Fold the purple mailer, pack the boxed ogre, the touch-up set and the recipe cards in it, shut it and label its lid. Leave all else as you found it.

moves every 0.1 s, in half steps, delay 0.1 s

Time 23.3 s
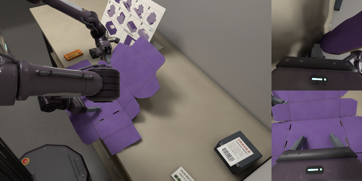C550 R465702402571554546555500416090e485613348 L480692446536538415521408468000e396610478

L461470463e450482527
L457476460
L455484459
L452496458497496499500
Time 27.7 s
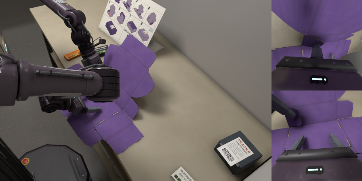C550 R466703402570554546555500416090e485613348 L472695429538588470552453428000e387603484

L500500500
hold
hold
hold
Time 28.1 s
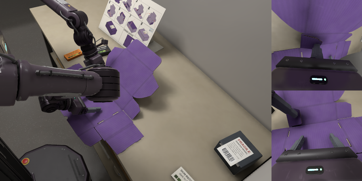C550 R465703402570554546555500416090e485613348 L473694429538587470551453428000e387603484

L456488497492498501500
L415476502482496503500e420476519
L412480522469504503500e415470517
L425492539463514503500e431476509
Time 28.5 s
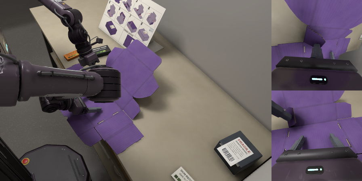C550 R466703402570554546555500416090e485613348 L461692430537585462553447433000e373598487

L425506528481512505500e444480504
L416516504503504507500e451482501
L408518487516500509500
L403516487519498510500
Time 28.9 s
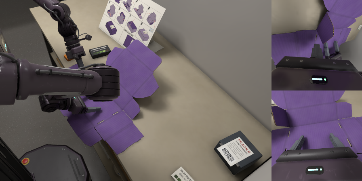C550 R466703402570554546555500416090e485613348 L444694435531582453551443436000e361594487

L403514487519498512500
L404514489519498512500
L405514491519498510500
L411520490517498511500
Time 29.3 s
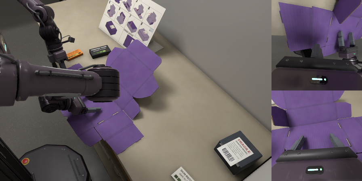C550 R465703402570554546555500416090e485613348 L422697433525591466556458429000e349590486

L440546494511498507500
L475568501508500504500
L503550514503504501500
L521516522500508500500
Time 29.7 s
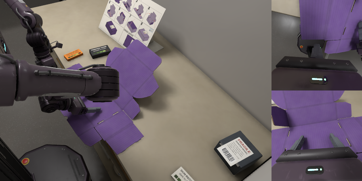C550 R465703402570554546555500416090e485613348 L412707433521594473558466426000e350594485

L527500526500510500500
L527498526501512502500e522500507
L530498529502512499500e526498507
L529498527502510499500
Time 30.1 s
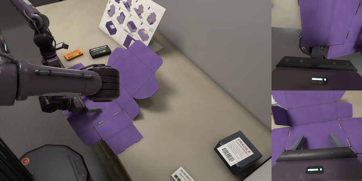C550 R466703402570554546555500416090e485613348 L416708438519594471553466423000e353594486

L520500518
hold
hold
hold
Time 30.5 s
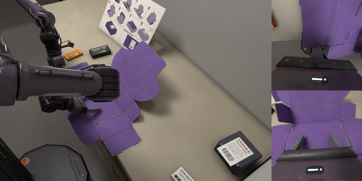C550 R466703402570554546555500416090e485613348 L420708441517594471550466420000e356594487

R500502489486500520480 L474498469505496492500
R503490486477502534500e544496407 L447498439509494484500
R508480486475502537500 L434496420512492481500
R507476489477500536500 L441496417514490480500
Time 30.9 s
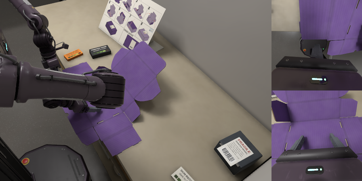C550 R466702401561569538554499416086e490614331 L413708434525594476549466420000e348593485

R514486491478498534500 L465508417514490480500
R521496494480500533500e463556430 L493520419512490481500
R529504498478500534500e464546473 L524530421512490481500
R534512500477500534500 L544536424512490481500
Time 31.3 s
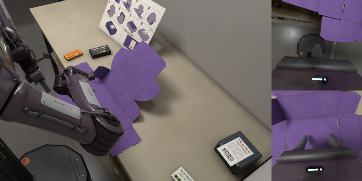C550 R469699399539588526555500416070e484626314 L408711416540591487550466420000e353607481

R533516498477502534500 L552536423512490481500e567622445
R528514496478502532500 L558534425512490481500e566614431
R515512494487500522500 L568522453509492484500e553574446
R505512496 L579508488507496489500e540530476
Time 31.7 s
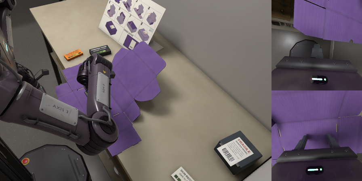C550 R476703399518598511554499416070e483628319 L418718402551586497551466421000e363626472

R499512498 L555500505
R498512501 L520494503
R498508501 L497466499
L492434495
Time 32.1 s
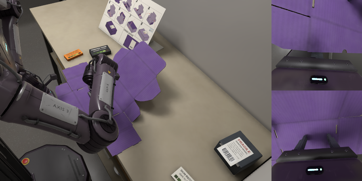C550 R477704398514598509555500416070e482628320 L429718400555583500551466421000e368629469

L499420498e496480518
L510422505e501476521
R497510499500500500500 L525428514
L535434519
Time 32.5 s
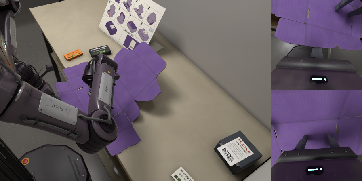C550 R477704399515598509554500416070e482628320 L429702401555584500551466421000e367624474

L541446523
L546460526
L547474528
L549484529
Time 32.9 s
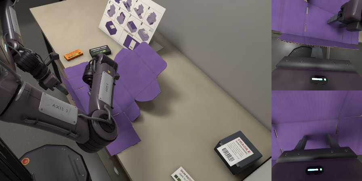C550 R477704399515598509554500416070e482628320 L438692406555584500551466421000e364618478

L545498530
L543510529e510496503
L538518527
L534522522
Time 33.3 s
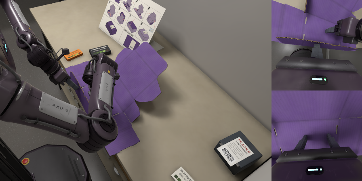C550 R477704399515598510554500416070e482628320 L446692411555583500551466421000e364616479

L520518514
hold
hold
hold
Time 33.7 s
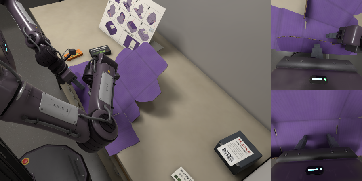C550 R477704399515598510554500416070e482628320 L451694414555583499551466421000e366617479

L489490498500504500500
L474478493500508500500
L454482479502506499500
L435496469500504500500
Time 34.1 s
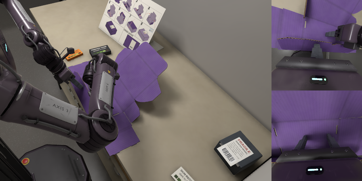C550 R477704399515598510554500416070e482628320 L447691413556583497548466419000e362614480

L426516485491502499500
L430526511482502496500
L444522538476504494500
L456516555474504495500
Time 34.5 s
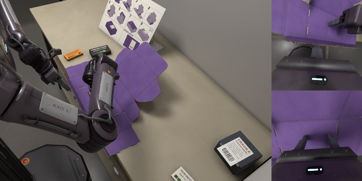C550 R477704399515598510554500416070e482628320 L432694412557581489545457422000e350606482

L464512565475504496500
L473508565478506498500
L502498552487506505500
L535488536498508511500
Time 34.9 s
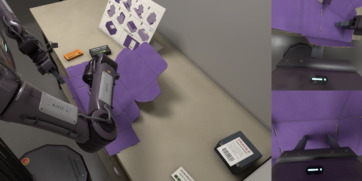C550 R477704399515598509554500416070e482628320 L426697427558577473542444428000e343592483

L554482520502510516500
L560480506503510520500e555516516
L559480487503508520500
L555482471503508520500
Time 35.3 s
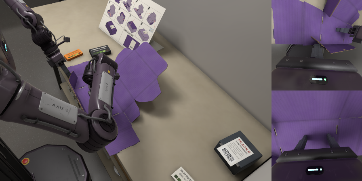C550 R477704399515598509554500416070e482628320 L437693430545584470543450425000e353595485

L542486457503510520500
L531490450503510520500
L516496441503508518500
L505504434503506518500
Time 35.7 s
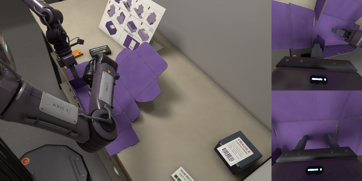C550 R477704399515598509554500416070e482628320 L445691422530590469546458422000e370603486

L492514437502506512500
L484518444502504506500
L483514466
L493504486
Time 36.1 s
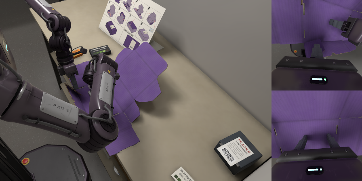C550 R477704399515598509554500416070e482628320 L443694410522593470546463419000e378608483

hold
hold
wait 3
L500502500
hold
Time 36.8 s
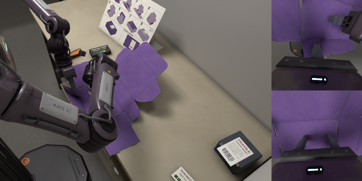C550 R477704399515598510554500416070e482628320 L442695409522593470546463419000e378608483

L499500498
hold
hold
L510486533501496491500
R498512494 L519474568503492480500
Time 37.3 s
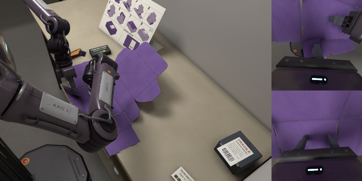C550 R477704399515598510554500416070e482628320 L443694412525592470546462420000e375607484

R498514494 L500482579505486466500
R498516494 L478498572507480457500
L464516563521480458500
L461530549532482467500
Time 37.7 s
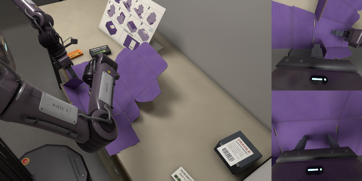C550 R477705399515598510554500416070e482628320 L440693428552583482544455422000e352598485

L454530526533484473500e458522479
L447522507530484476500e467542474
L444528499529486481500e477562466
L450548497524488485500e490574461
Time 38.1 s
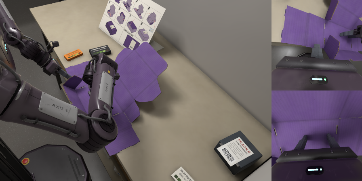C550 R477705399515598510554500416070e482628320 L429699432567574506546466418000e345606479

L471558498517490487500
L507556508
L526540512
L522516509
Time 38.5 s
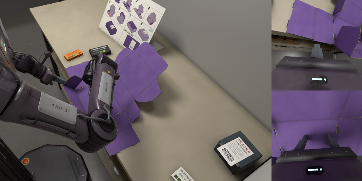C550 R477705399515598509554500416070e482628320 L429710434570570514548469418000e347617474

L508494504
L501480502496502501500
L501470504492502501500
L510460509487502500500
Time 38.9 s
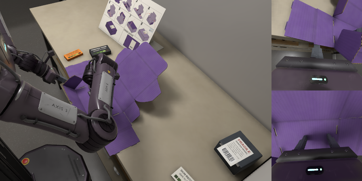C550 R477705399515598510554500416070e482628320 L430707434570571511547467418000e346613476

L521448505485502499500
L532436488483504500500
L539436473482504498500
L538448465484504497500
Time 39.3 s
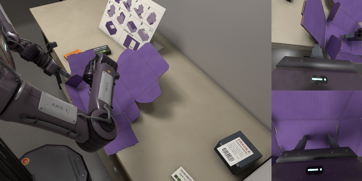C550 R477704400515598510553500415070e482628320 L435696433570572501545457422000e344604480

L535464463487504499500
L532478465489502500500
L526486471493500498500
hold
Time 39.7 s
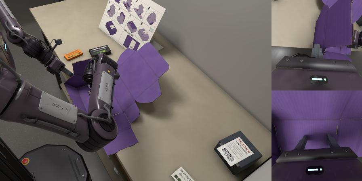C550 R477704400515598510553500415070e482628320 L441691426570572494544451425000e346605480

hold
L502498495
hold
L495500504500502500500
L484504521504506499500
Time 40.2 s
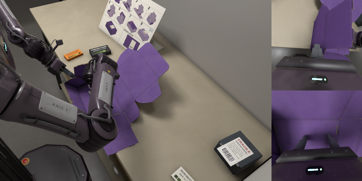C550 R477704400515598510554500416070e482628320 L441690426570571493543451425000e346604480

L467508525508506499500
L443508508509502501500
R499502485501498504460 L447496490507502508540
R506476476506500511460 L476478488503506520540
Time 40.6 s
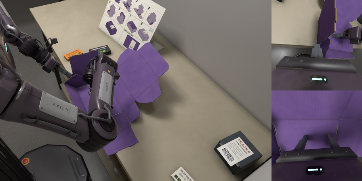C550 R477704399514599510554501416070e483628319 L431691429568573495542456421000e342599481

R517452470512502515460e524470449 L505464492500510530540
R525456463512502515500e528458438 L512464493502512533540
R529474457512502515460e517466432 L509468495501512532540
R529484453512502515460 L509470495500510530540e558510517
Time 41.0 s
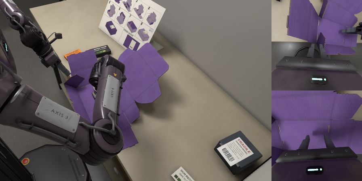C550 R482697391503598518552514416036e487621305 L433684427550586491544466417030e345594483

R533490445512502515464 L521472492505508530540e598530523
R539496439512502515500 L537474490507506530500e631542520
R544502430513502517500 L559482487509504524500e653546505
R548500429513504519500 L579492477511502519500e667540489
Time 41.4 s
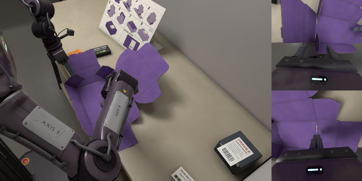C550 R490695378493596527548527417000e485615288 L441679425532594492545477414070e369602486

R552500434514504520500 L587498470512500515500e666528470
R558502444516502520500 L588498467511500513500e658500460
R564504476516502515500 L583508471511502513500e641480456
R570504517514500510500 L575524478511502513500e617486448
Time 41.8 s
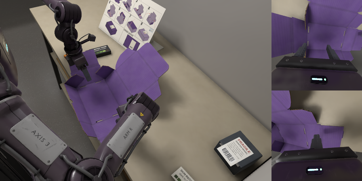C550 R504696367480590538542543420000e483610279 L460680419522598500546490412070e403603478

R573506541513500506500 L552552489510500509500
R569506547511500507500 L525578499508500505500
R553506546514500508500 L508592504508500504500
R536506546518500508500 L502592506505500502500
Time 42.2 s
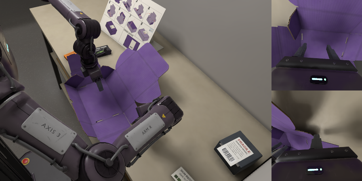C550 R519698377475584547539554425000e488613293 L469695417515599507546499411070e414608469

R514508537523500511500 L499566503504500500500
R497506533526500512500 L498534501
R483506530526502514500 L497516499499500498500
R477504530526502514500 L496512500
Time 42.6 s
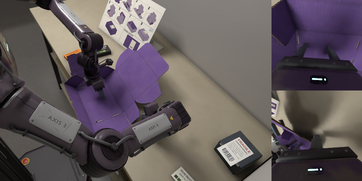C550 R520699384467571562533570437000e488617301 L469704418515598508546501411070e414612467

R460488508518500508500 L496512501
R440464477505500502500
R427458465493504494500 L494512502
R418466475487506488500
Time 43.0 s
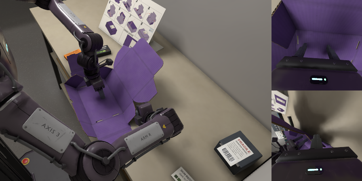C550 R509694382467567566531574440000e482619287 L469705418515599508546500411070e413612467

R421476500484506485500
R429484522484504485500
R446492539484504485500
R462498548483504483500
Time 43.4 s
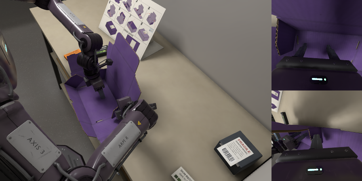C550 R494691385478579558536562430000e478618280 L469704418515598508546500411070e413612467

R480500554483504483500
R492504558484504485500
R506512557487504488500
R518520553493502492500
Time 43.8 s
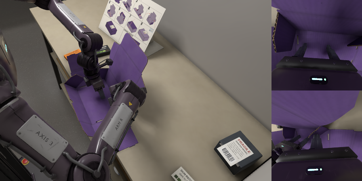C550 R493692397490587549540548422000e481623292 L469704418515599508546500411070e414612467

R515516535
hold
R501500502
hold
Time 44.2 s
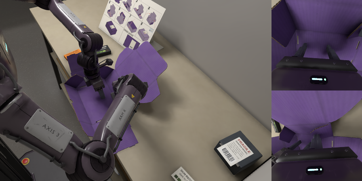C550 R495694402491587548541547422000e482625297 L469704418515599508546500411070e414612467

hold
R485488465503496507500
R475476428506492517500
R491482414512488527500
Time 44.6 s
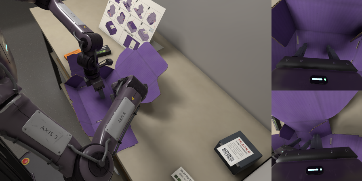C550 R492692394485586549540551424000e480622290 L469705418515599508546500411070e414612466

R510494417516486532500
R502504420515498512500
R481510420512512487500
R466512419510520475500
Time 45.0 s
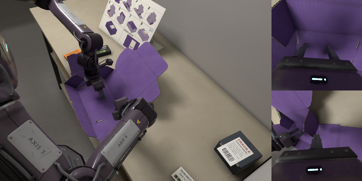C550 R492692376478578558537562431000e474615273 L469705418515599508546500411070e413612467

R464512420509522473500
R465512423512520474500
R463510429512520474500
R448506440511522472500
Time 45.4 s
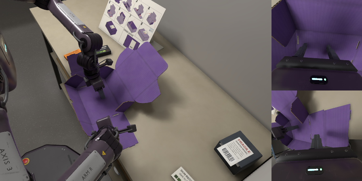C550 R483695359502576565538560429000e464598255 L469704418515598508546500411070e413612467

R435502452511522472500
R428500461511522472500
R428502473510522475500
R437514513506516483500e464566501
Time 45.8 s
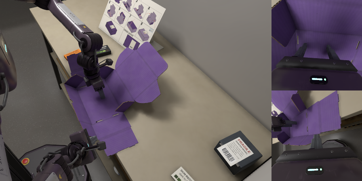C550 R468696350527568568538558428000e459594251 L469704418515599508546500411070e413612467

R453520552e466582511
R496502559494496502500
R535482553486486514500
R552474549478484517500
